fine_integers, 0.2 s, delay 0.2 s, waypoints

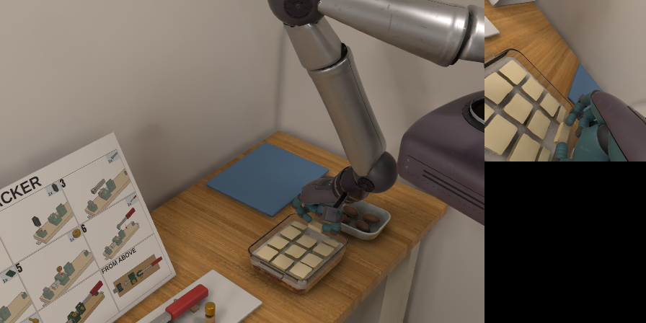R 332 116 58, 7 -21 -98, 98 20 3, 15, tips 17 25 107, 17 67 108, 6 44 68, -10 41 61, -21 40 55. Camera -405 953 935, 63 -54 -55, -64 -77 3
33233,11551,5791,18671,22828,-1679,1493,1744,2527,10659,1732,6687,10772,630,4353,6825,-994,4106,6060,-2148,4041,5505

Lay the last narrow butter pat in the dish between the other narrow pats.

33253,11495,4298,18673,22833,-1678,1275,1728,2642,10576,1774,6395,10673,628,4354,6816,-1002,4122,6028,-2113,4041,5507
